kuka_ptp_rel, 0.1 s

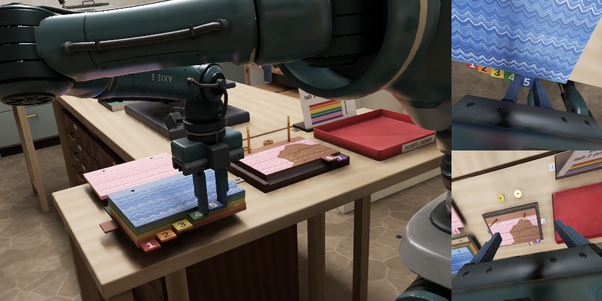R joints 113 36 -117 91 -72 76 58, 504 -186 207, 1 -1 -100, -15 -99 0, 110. L joints 88 59 -111 132 -107 74 -112, 312 212 73, 0 0 -100, -15 -99 0, 26. Torso joints 450. Base. Camera -252 615 423, 74 -58 -35, -64 -77 -8

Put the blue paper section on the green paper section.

R: PTP_REL {A1 0.33, A2 0.09, A3 0.14, A4 0.16, A5 0.18, A6 0.32, A7 0.06}
L: PTP_REL {A1 -0.01, A2 0.08, A3 0.03, A4 -0.06, A5 0.18, A6 -0.09, A7 -0.20}
L: GRIP(0.0)
